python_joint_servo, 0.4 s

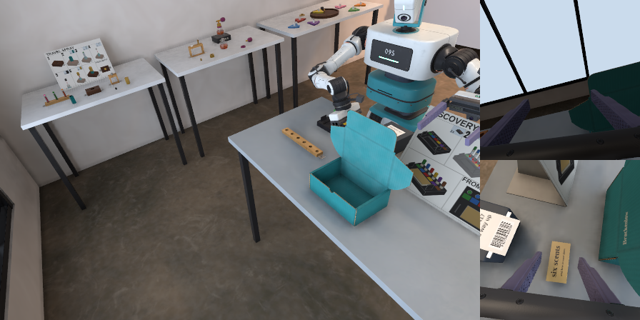R joints 71 -1 -64 74 -105 86 -28, 469 147 69, -4 42 -91, 100 9 0, 76. L joints -7 52 49 131 -120 67 4, 481 472 308, 97 3 -23, 0 -99 -12, 128. Torso joints 342. Base. Camera 1302 870 875, -31 -72 -61, -86 49 -14
right.servo_j([1.231, -0.018, -1.122, 1.287, -1.838, 1.499, -0.481])
right.gripper.move(0.076)
left.servo_j([-0.119, 0.900, 0.849, 2.279, -2.099, 1.162, 0.067])
left.gripper.move(0.128)
torso.move(0.342)
base.move(0.000, 0.000, 0.000)

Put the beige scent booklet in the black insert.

right.servo_j([1.176, -0.032, -1.140, 1.265, -1.885, 1.451, -0.505])
left.servo_j([-0.117, 0.904, 0.849, 2.279, -2.098, 1.163, 0.069])
torso.move(0.341)
